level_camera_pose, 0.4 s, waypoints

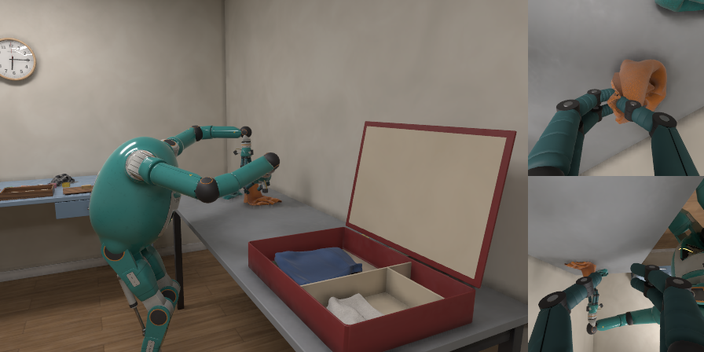R -47 381 1714, -32 64 70, -91 -1 -41, 40, tips 0 -29 145, 12 28 147, -12 28 146. L -98 402 2266, 4 100 -7, 40 5 91, 0, tips 0 8 142, 12 -9 144, -12 -8 145. Base. Camera 608, 0 18 98, 100 0 0
R488595678468564570409499459040t500500500i500500500m500500500 L475601817504600493540505591000t500500500i500500500m500500500 B500500500

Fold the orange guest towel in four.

Rt500501500m500501500 L475585805507599487552508585000t500480489i500515493m500515493
